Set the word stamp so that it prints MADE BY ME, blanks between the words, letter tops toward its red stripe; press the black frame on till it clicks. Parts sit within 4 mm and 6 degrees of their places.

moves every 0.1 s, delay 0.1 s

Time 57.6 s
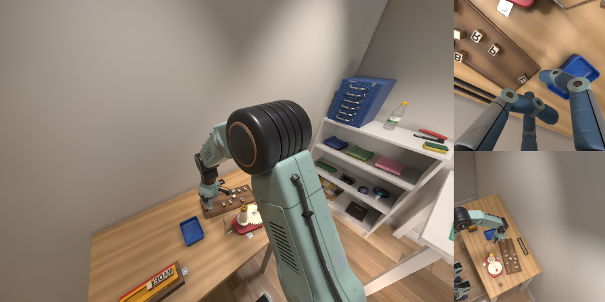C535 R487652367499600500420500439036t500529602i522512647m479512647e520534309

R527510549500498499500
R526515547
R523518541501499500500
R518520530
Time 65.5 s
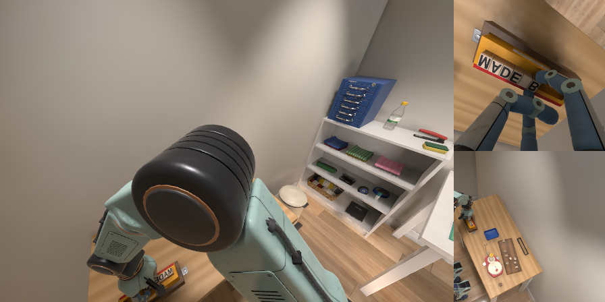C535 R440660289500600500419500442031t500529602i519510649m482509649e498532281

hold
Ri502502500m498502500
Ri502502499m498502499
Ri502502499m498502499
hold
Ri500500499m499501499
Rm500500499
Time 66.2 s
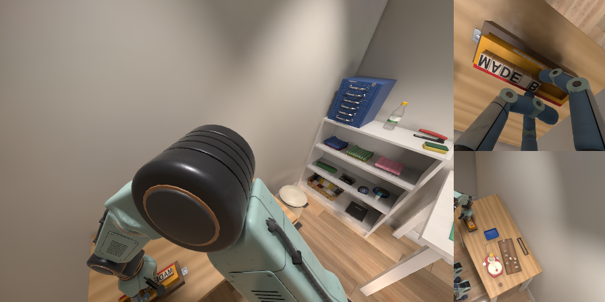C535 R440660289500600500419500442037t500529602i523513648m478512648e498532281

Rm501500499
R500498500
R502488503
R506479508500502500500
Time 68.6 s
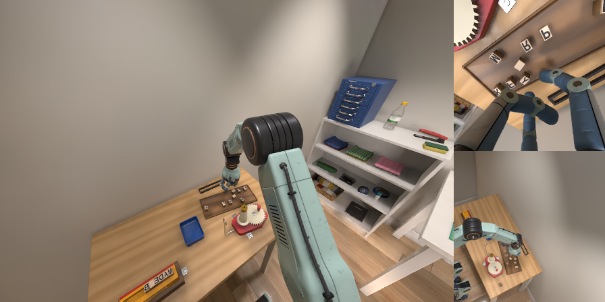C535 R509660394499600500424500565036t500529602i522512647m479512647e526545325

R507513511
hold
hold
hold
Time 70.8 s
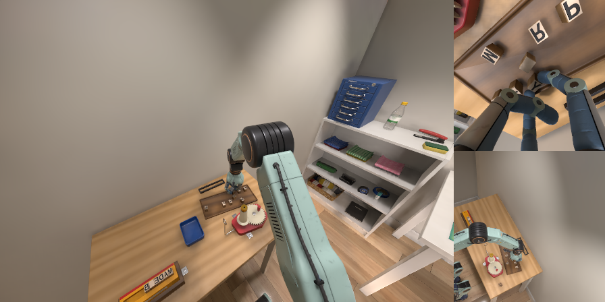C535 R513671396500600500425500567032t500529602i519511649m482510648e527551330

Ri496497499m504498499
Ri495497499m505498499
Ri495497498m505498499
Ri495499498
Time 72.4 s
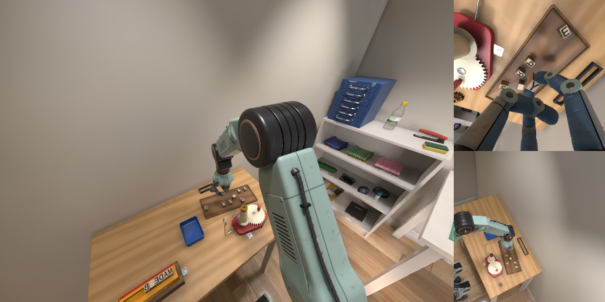C535 R494650370501600501455499590028t500529602i516509648m484508649e522531306

R465500454499525501500
R465500453500525501500
R465500452500525501500
R464500452499525501500
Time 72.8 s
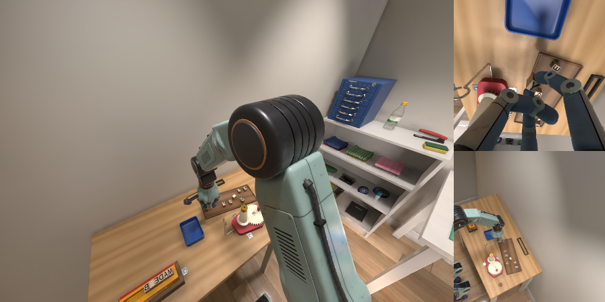C535 R479649349501600501491499600028t500529602i516509648m484508649e519527297

R464500453499526501500
R465501454499526501500
R465501453499525500500
R465500453500525500500
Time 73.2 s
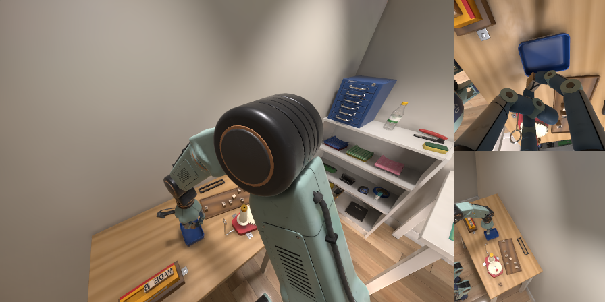C535 R464649328500600500529500596028t500529602i516509648m484508649e514526290

R464500454500525501500
R464500454500525501500
R464500453499525501500
R465501453499523501500
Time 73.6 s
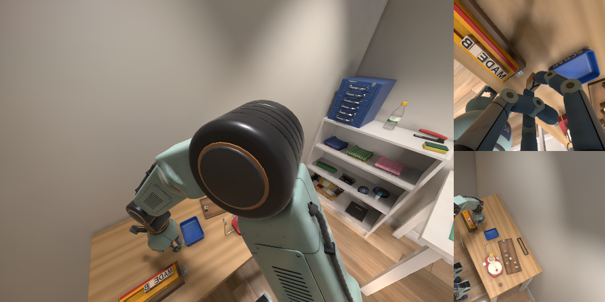C535 R448649307501600501562499579028t500529602i516509648m484508649e507527284

R467502456500519501500
R470503460500515501500
R477506470499509501500
R484508480499504500500
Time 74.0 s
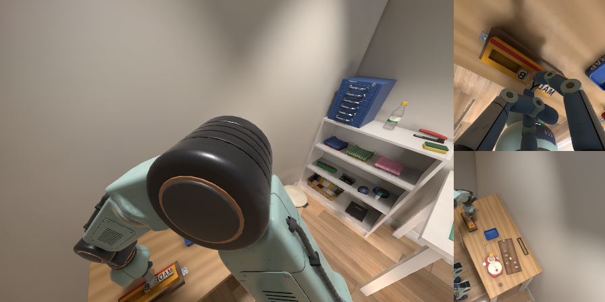C535 R435650288500600501580499560028t500529602i516509648m484508649e499530278

R493506490
hold
R500500500
hold
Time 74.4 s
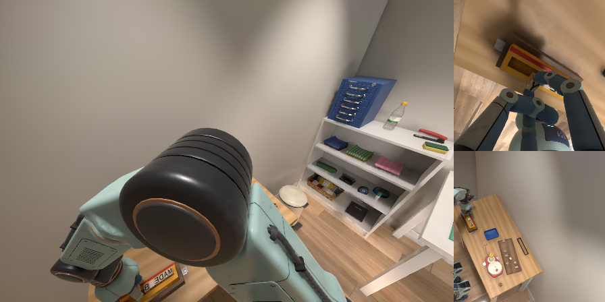C535 R432653284501600500581499558028t500529602i516509648m484508649e497531278

R500501501
R501504501499499500500
R502508500499498500500
R502510500499497500500
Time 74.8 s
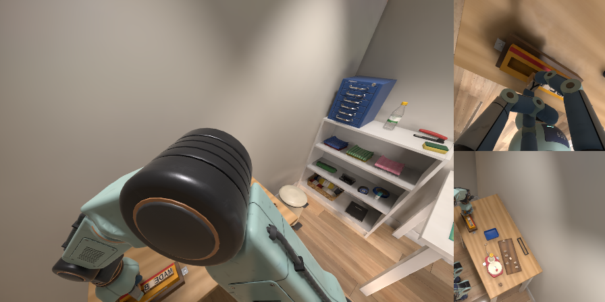C535 R432654284501600499580500559028t500529602i516509648m484508649e496532278

R501511500499497500500
R501510501499498500500
R501509501
R502507501
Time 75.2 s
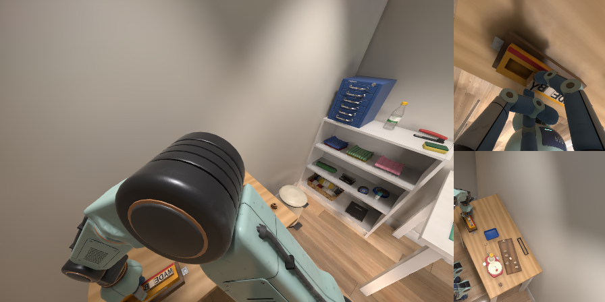C535 R433658284501600498578501562028t500529602i516509648m484508649e494534279

R502505501
R501503501
hold
hold
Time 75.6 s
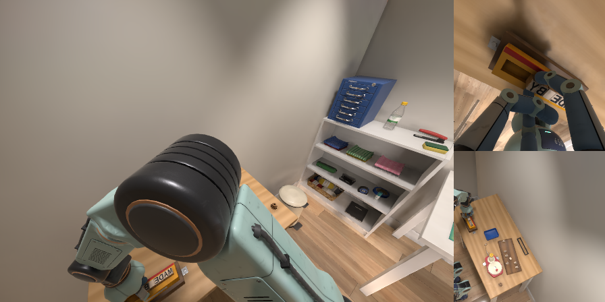C535 R433660285501600498578501562028t500529602i516509648m483508649e494534279

Ri503502500m497502500
hold
hold
Ri503502500m497502500
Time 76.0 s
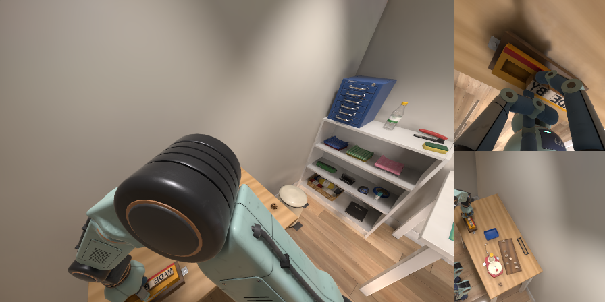C535 R433660285501600498578501562031t500529602i518510648m481509649e494534279

hold
Ri503502499m498502499
Rm498502499
Rm498502499
Ri500500499m499501499
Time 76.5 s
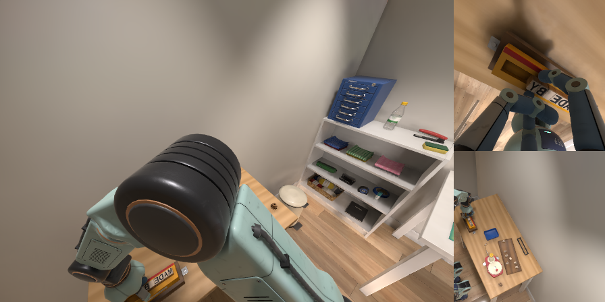C535 R433660285501600498578501562037t500529602i522512647m478512648e494534279

Rm500500499
Rm501500499
hold
R500498500
R502489502
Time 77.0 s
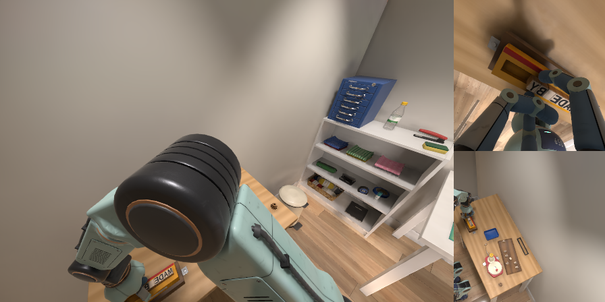C535 R433660285501600498578501562036t500529602i521512647m479512647e494534279

R505480506500498500500
R515480519500494500500
R526487532500491499500
R532494541500486499500
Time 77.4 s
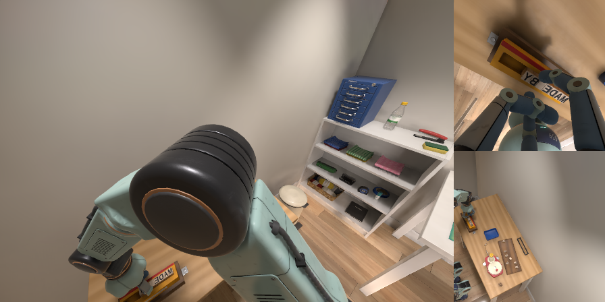C535 R438653291501600498574501567036t500529602i521512647m479512647e502529281

R535498544500482500500
R537499546500479500500
R536500545501478500500
R536501546501477500500
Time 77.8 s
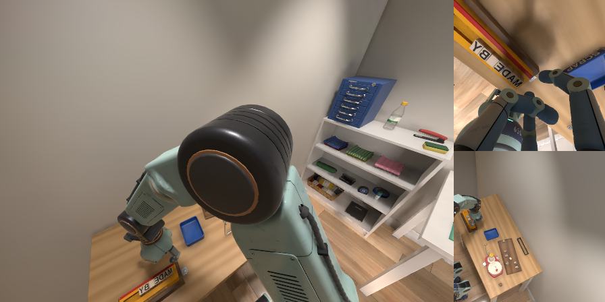C535 R453652311501600498553501585036t500529602i521512647m479512647e510527287

R535500545501477499500
R536500546501477499500
R536500546501477500500
R537500546501476500500
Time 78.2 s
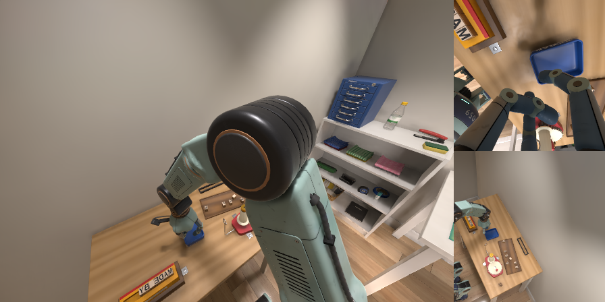C535 R469652331501600499522501598036t500529602i521512647m479512647e516526293

R537500546501476500500
R536500546500477499500
R535500546500477499500
R535501546501477500500
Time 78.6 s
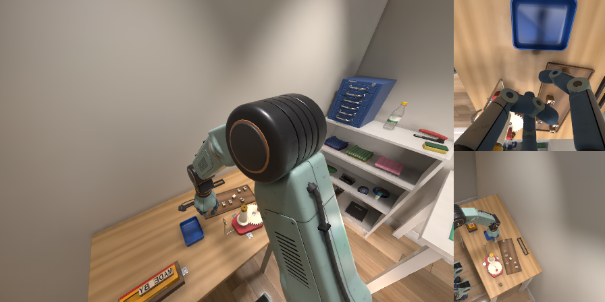C535 R485652352501600499487501599036t500529602i521512647m479512647e521529301

R535502546501477500500
R536506545501477500500
R535510544500479500500
R532515541500482499500
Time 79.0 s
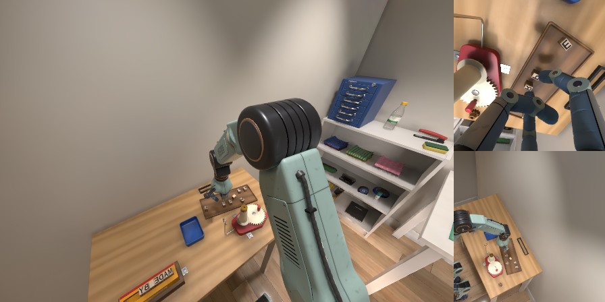C535 R500654372500600500454500589036t500529602i521512647m479512647e525534312

R528519537501485499500
R521520528501490500500
R514518518501495500500
R506511509501498500500
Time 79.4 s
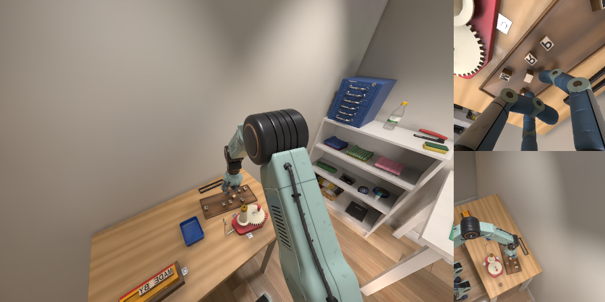C535 R511662386500600499438500579036t500529602i521512647m479512647e527542322

hold
hold
hold
hold
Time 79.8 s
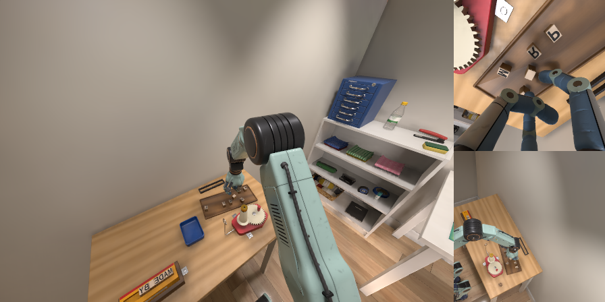C535 R512664388500600500437500578036t500529602i521512647m479512647e527543323

R503506498
R504512496
R503514497
R502513498
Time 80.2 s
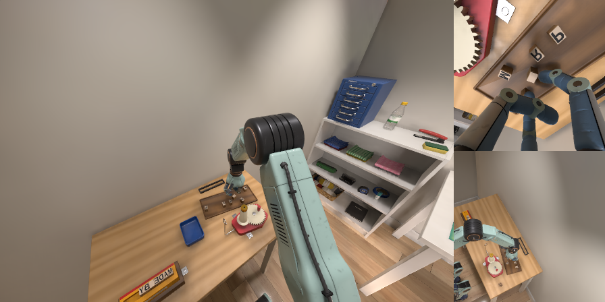C535 R513667387500600500438500578036t500529602i521512647m479512647e527544324

R501511499
R500507499
R500503500
R500501500
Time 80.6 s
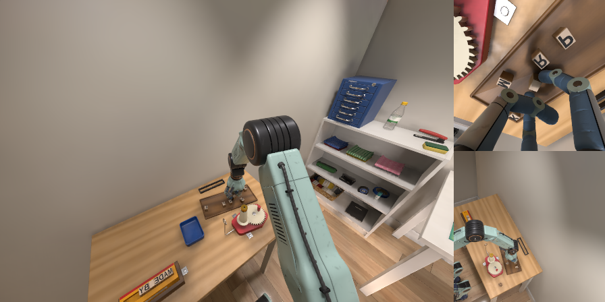C535 R514671386500600500438500578036t500529602i521512647m479512647e527546326

hold
hold
Ri497499501m503499501
hold
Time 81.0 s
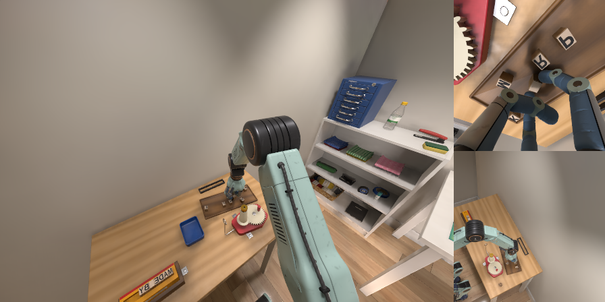C535 R514671386500600500438500578035t500529602i521512647m479512647e527546326

hold
Ri497498500m503498500
hold
Ri497498500m503498500
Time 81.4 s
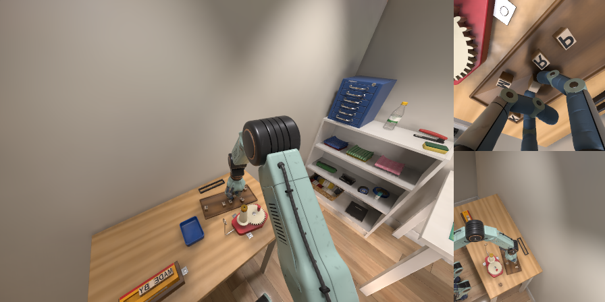C535 R514671386500600500438500578031t500529602i518510648m482510648e527546326

hold
Rm503499500
Ri497499500m503499500
hold
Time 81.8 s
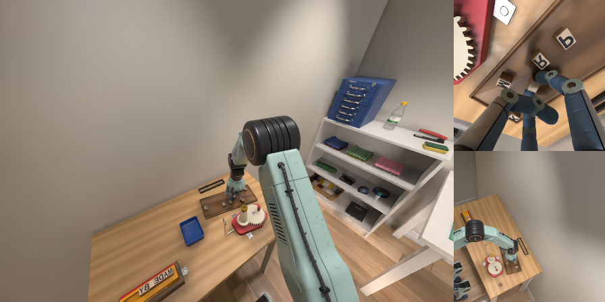C535 R514671386500600500438500578029t500529602i517509648m483509648e527546326

Ri497499500m503499500
Rm504499500
R500499500
R500490500
R498479498500499499500
